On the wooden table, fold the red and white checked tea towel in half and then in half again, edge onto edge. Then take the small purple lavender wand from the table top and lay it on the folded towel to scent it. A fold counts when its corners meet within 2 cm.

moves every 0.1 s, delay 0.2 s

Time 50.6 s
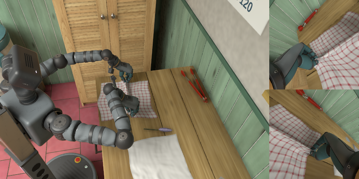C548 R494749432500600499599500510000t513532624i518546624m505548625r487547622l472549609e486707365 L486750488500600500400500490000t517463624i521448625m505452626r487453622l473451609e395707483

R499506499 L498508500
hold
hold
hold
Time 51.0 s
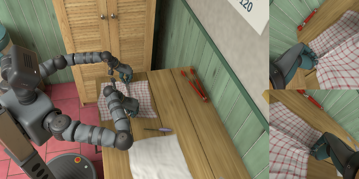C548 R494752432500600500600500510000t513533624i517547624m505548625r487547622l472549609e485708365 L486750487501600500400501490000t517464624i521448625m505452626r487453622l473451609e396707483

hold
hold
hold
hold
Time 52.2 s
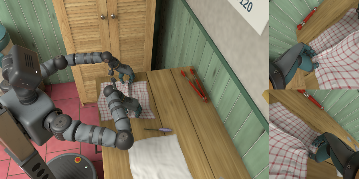C548 R494752432500600499599500510044t515516625i521576626m504576626r487575623l471576610e485708365 L486752488500600500400500490036t515479625i521428626m504429626r487429623l471427610e395708483

Ll501497500
hold
Rl500501500
hold
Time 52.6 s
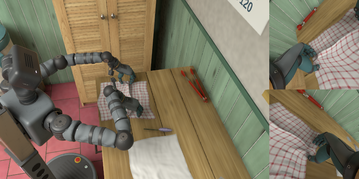C548 R494751432500600500599500510050t515514625i521579625m504579625r488580621l472582609e485708364 L486752488500600500400500490041t515481624i521426626m504426626r487425622l473423609e395708484

hold
R497500499500499500500t500498500i500502500m500502500r500502500l500502500 L497499498500499500500t500501500i500499500m500499500r500498500l500498500
R496500499t500493500i500508500m500508500r500508500l500508500 L496500496t500507500i500493500m500493500r500493500l500493500
R496499499500499501500t500487500i500513500m500513500r500513500l500511499 L495500496500498500500t500512500i500488500m500488500r500487500l500488500e498497501
R496499498500498501500t500484500i500515500m500515500r500516500l500512497e499497498 L495500496500498501500t500516500i500484500m500484500r500485500l500486498e500497499
R496499498l500508497 L495499497t500518500i500483500m500483500r500484500l500487496e501497499
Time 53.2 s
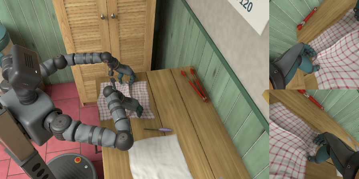C548 R493752432499600499599501511065t515507625i521587626m504587625r488587621l472590609e485708364 L485752487499600500401499488053t515487625i521419626m504419626r487418622l472415610e394707484

R495500498500499501500r500505500 L495499495500499501500i500487500m500487500r500488500l500491496e501499499
R495500499500498501500 L495499496500498500500m500493499
R496499499i500501500 L495500496500498500500
R496500498500499501500 L495500497500499501500t500501500l499496498
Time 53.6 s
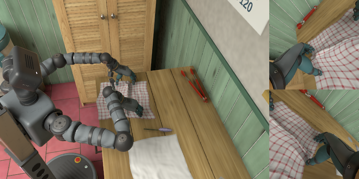C548 R492751431498600500599502514086t515496625i521597626m504597625r488598621l472598606e485708363 L484752485498600500401498486089t515505625i521401626m504402626r487402622l473405607e394706485

R496500498500498501500 L495499497500499501500r500499500
R495500498500498501500 L495500495499498501500
R495499498500498501500 L494500495
R495499498 L494500496500498501500
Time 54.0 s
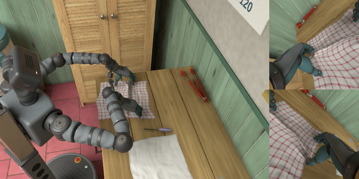C548 R490752431496600499599504516087t515496625i521598626m504597625r488598621l472598606e485708361 L483752484497600499401497484090t515506625i521400626m504401625r487401622l473404606e393705486

R495499499500499501500 L495500496
R497500499
L498499499
hold
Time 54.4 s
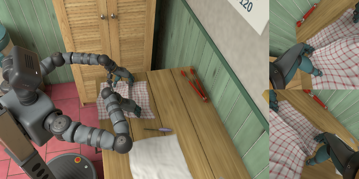C548 R489752430495600499598505518087t515496625i521598626m504597625r488598621l472598606e484708361 L481752482496600499402496482090t515506625i521400626m504401625r487400622l473404606e392705486

hold
R498503500 L498503499
R498506500 L498506499
R499505500 L498506500
R500503500 L499504500
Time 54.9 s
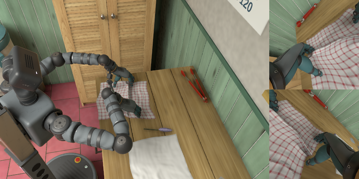C548 R489753430495600499598505518087t515496625i521598626m504597625r488598621l472598606e484708361 L481753482496600499402496482090t515506625i521400626m504401625r487400622l473404606e392706486

R501502500m500501500 L501502501
R504502501 L504502501i500501499
R509502503 L508502502
R512501504m500503501 L512502504m501499501
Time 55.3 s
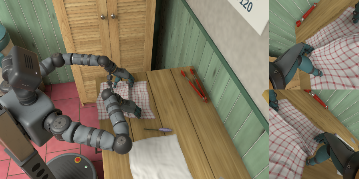C548 R489754430495600499598505518086t515496625i521598626m504596625r488598621l472598606e484708360 L482754482496600499402496482090t515506625i521401626m504402625r487400622l473404606e393706486

R514501504 L515501505i500499500
R514501505 L515501504m500498501
R512502504 L512502503m500497500
R508502503m501503500 L508502502
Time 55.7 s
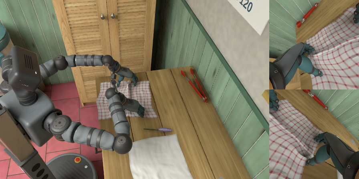C548 R495754432495600499598505518086t515496625i521597626m504596625r488598621l472598606e485708361 L488754484496600499402496482089t515506625i521401625m505402625r487400622l473404606e400707478

R504502501m501504500 L503502501
hold
Lm499497501
hold
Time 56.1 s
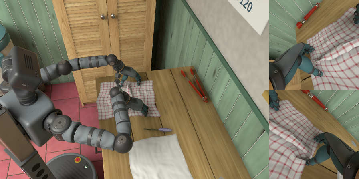C548 R499754433496600499598504518087t515496625i521597626m504597625r488598621l472598606e485709362 L492754485496600499402496482090t515506625i521401625m505401625r487400622l473404606e404708473

R498500500499500500500 L497501499
R493495502500501498500 L495496501500502498500
R486490504501502495500t500503500i500499500m500499500r500496500l500497502 L492490504501504495500m500499500
R476490508502505491500t500508501i500496501m499495500r500495500l500496502 L488490507501507491500m500501499
R471495509502506488500t500514502i500493501m499494500e506495530 L486494507501509488500m500502499e473504530
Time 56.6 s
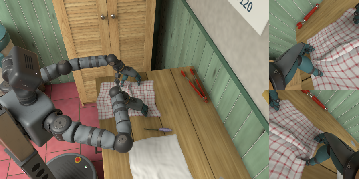C548 R498753434498600499599502517088t515496625i521597626m505600625r488598621l472598606e485708364 L492753486499600500401499484091t515506625i521401625m504399626r487400622l473403606e400707478

R481502506501504490500t500497499i500501499m499500500r500503500l500504498e504499523 L489502504501506490500
R493506502500501493500i500504499m500502500l500504498e502503511 L495506500500502494500
R499507499500500497500r500504500 L499507498
R499504499 L498505498500500499500
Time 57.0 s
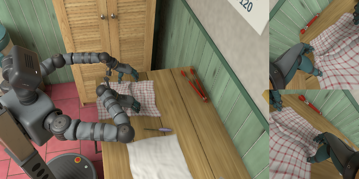C548 R489751437513599501599487511078t515502625i521594626m504596625r488595622l472595607e487708373 L488752489514599501401514493090t515506625i521401625m504401625r487400622l472403606e390710488

R497503499 L495503499t501499500
R495503499 L491503499
R493503499t499498500 L487503498
R490503498t499497500 L483503498t502502500
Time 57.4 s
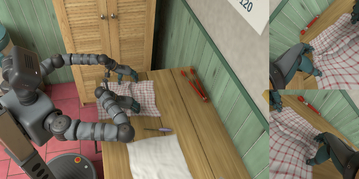C548 R489753437515599502598485510084t515498624i521598625m504597625r488598622l472595607e487708373 L487753488515599501401515494088t513504625i521401625m504401625r487400622l472403606e389710490

R489503498t500496500 L482503498t502503499
R490503498 L482503498t503504499
R492503498t500495499 L486503498
R494503498 L490503499t502504499
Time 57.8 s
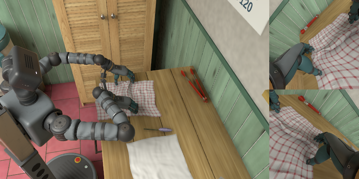C548 R486752436515599502598485510085t515498625i521598625m504597625r488598622l472595607e487708375 L481753487515599501401515494087t514503625i521401625m504401625r487400622l472403606e382710494

R496503499 Lt501504500
L496503500
Rt501497500
hold
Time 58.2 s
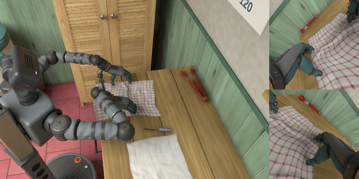C548 R485753436514599502598485510087t514496624i521598625m504597625r488598622l472595607e487708375 L478753487515599501401515494090t516506624i521401625m504401625r487400622l472403606e380710495

hold
Lt500502499
Rt501498499
R501500498499500504500 L501501499500500504500
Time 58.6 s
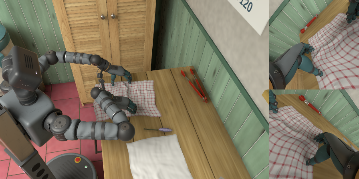C548 R485753436514599502598486510087t515495625i521598625m504597625r488598622l472596607e487708375 L478752487515599501401515494090t516506625i521401625m504401625r487400622l472403606e380710495

R506497496498500509500 L506497497500500510500l500498499
R510497496499500511500t501500500 L509497494499500512500
R509500496500500511500t500502500 L508501494499500511500t499499500
R505504497500500508500 L504504496500500507500t499498500
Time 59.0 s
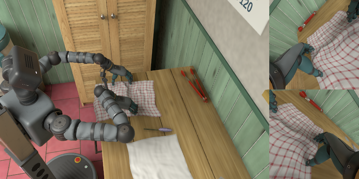C548 R487752435503600500599498510089t515494624i521598625m504597625r488598622l472596607e487708370 L480752486502600500400502493092t516508624i521401625m504401625r487400622l473403606e388707490

R501505499 L500505498500500503500
R501503500 L500504500
R505502500 L503502501
R512502501 L508502501
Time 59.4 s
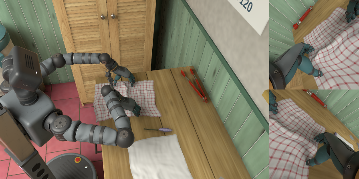C548 R489754434496600500599504510086t515496624i521598625m504597625r488598622l472596607e486708367 L482754485496600500400496494090t515506624i521401625m504401625r487400622l473402606e393707486

R516502501m500502500 L511502501
R516502500 L511502500m500499501
R513501500m500503501 L508502500
R508501500m501504501 L504502499m500498501
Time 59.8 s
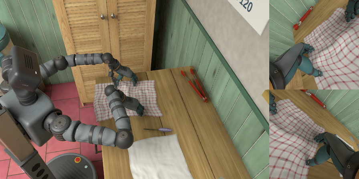C548 R495754435496600500599504511086t515496624i521598625m504595625r488598622l472596607e486708366 L487754485496600500400496494089t515506624i521401625m504403625r487400622l473402606e398708480

Lm500497501
Lm500496500
Rm500503500
Rm500503500
Lm500497500
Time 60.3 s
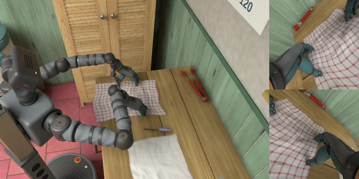C548 R497754435496600500599504510087t515496624i521598625m504598625r488598622l472596607e486709365 L488754485496600500400496493090t515505624i521401625m504401625r487400622l473402606e400708478

L498502500
R498499499 L498499500
R497493499 L497493499m500497501
R497491500 L497491499500500500500
R497494500m500499500 L496494500m500501500
Rm500498500 Lm500503499
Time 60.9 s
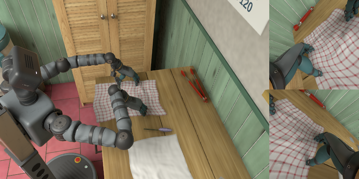C548 R497752434495600500599505510088t515496624i521598625m504600625r488598622l472596606e486708365 L488752485496600500400496494091t515505624i521401625m504398626r487400622l473402606e400707478

hold
Lm500501500
R497499500500501499500t500507500i500495500m500495500r500495500l500495502 L497499500500500499500t500492500i500506500m500505500r500504500l500505502
R493499500500503498500m500490500 L494499502500501498500t500487500i500511500m500510500r500510500l500510504
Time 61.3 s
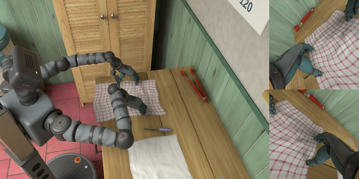C548 R497751435495600500599505511087t515496624i521598625m504598625r488598622l472596606e486708365 L488751486496600500400496494090t515505624i521401625m504401625r487400622l473402606e400707479

R490499500500504497500t500507500i500495500m500495500r500495500l500495502 L492500503500502498500t500488500i500511500m500512500r500511500l500505502
R489499499500503497500t499505500i500495500m500495500r500495500 L492500503500502498500t500494500i500504500m500505500r500509500l500503501
R491500499500503498500t499502500i500499500m499500500r500495500 L493500502500501498500
R493500500t500507501i500497501m500497500 L495500501t500494500i500503500m500501500
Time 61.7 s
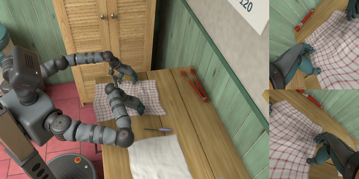C548 R494751434499600500600501506072t515504624i521591625m504590625r488592621l472590609e486708368 L486751487498600500400498496066t515493624i521412626m504412625r487412622l473411609e396707483

R496501500t500501500i500498500m500498500 L496501500500500499500t500499500i500502500m500502500
R498503500t500505500i500497500m500499500 L497503500t500496500
R498505500t500510500i500495500m500498500 L498504500t500502500m500502500l499497499
R498505500t500498500i500499500m500499500 L498505499t500502500
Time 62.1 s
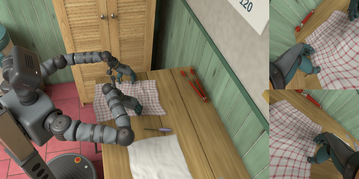C548 R492752434500600500600500504065t515508624i521588626m504588625r488588621l472590609e486708369 L485752487500600500400500496061t515490624i521414626m504413625r487414622l473413610e394708485

R499506499i500501500 L498506499
R499506499 L498507499
R498505500 L498505499
R498504500m500501500 Li500501500
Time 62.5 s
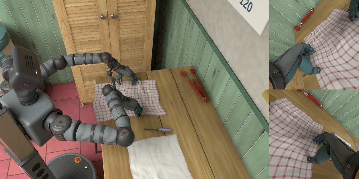C548 R492754434500600500600500504065t515507624i521587626m504587625r488588621l472590609e486709369 L485754487501600500400501496063t515492624i521414626m504415625r487414622l473413610e394709485

hold
Rt500498500
Lt501501501m500500501
Rt500505500i500497500m500495501r500495500l500496500 Lt500494501i500505500m500505501r500505500l500502499
L498505499
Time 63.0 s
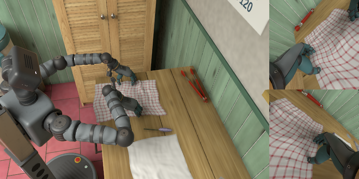C548 R492754435500600500600500504065t515507624i521587626m504587625r488588621l472590609e486709369 L485754487501600500400501496062t515491624i521414626m504414625r487414622l473413610e395710484

Ri500496500r500495500l500496500 Lt500496500i500505500m500505500r500505500
Rt500505500i500496500m500495500r500495500l500496500 Li500505500m500505500r500505500l499504500
Ri500496500m500495500r500495500l500495500 Li500505500m500505500r500505500l500506500
Rt501505500i500495500m500495500r500495500l500496500 Lt501496500i500505500m500505500r500505500l500506500
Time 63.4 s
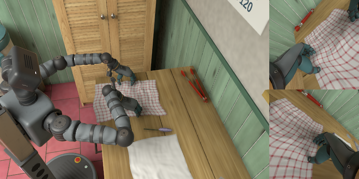C548 R492754435501600500600499504059t514510624i521583626m504584625r488582622l472584609e486709369 L485754487500600500400500496056t514490625i521420626m504419625r487420622l473416609e395710484

Rm500495500r500495500l500496500 Li500505500m500505500r500506500l500505500
Rt501505500i500495500m500495500r500495500l500496500 Lt501495500i500505500m500505500r500506500l500506500
Rt500505500i500495500m500495500r500495500l500496500 Li500506500m500505500r500506500l500506500
Ri500495500m500495500r500495500l500496500 Lt501495500i500506500m500505500r500506500l500505500
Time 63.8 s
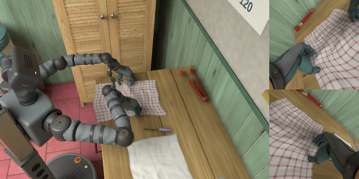C548 R492754435500600500600500504052t515512624i521580626m504578625r488575622l472578609e486709369 L485754487501600500400501496050t514489625i521425626m504425625r487427622l472424609e395710484

Rt500505500i500495500m500496500r500495500l500496500 Lt501494500i500506500m500505500r500506500l500505500
Rt501505500i500494500m500496500r500495500l500495500 Lt501494500i500506500m500505500r500506500l500505500
Rt501505500i500494500m500495500r500495500l500495500 Lt501493500i500506500m500505500r500506500l500505500
Rt501506500i500494500r500495500l500495500 Lt501493500i500507500m500505500r500506499l500505500
